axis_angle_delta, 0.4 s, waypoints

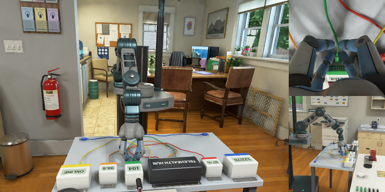R 572 -259 35, 21 -6 -98, 85 51 15, 20, tips 0 -20 157, 20 0 157, 0 19 157, -19 0 157. Base. Camera 1267 -503 509, -89 37 -26, 38 92 3

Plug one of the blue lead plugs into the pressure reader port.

position: -0.2 0.1 0.2; gripper: 2.8; thumb: 0.0 -0.3 0.0; index: 0.4 0.0 0.1; middle: 0.0 0.4 0.1; ring: -0.4 0.0 0.0
base: 0.0 0.0 0.0
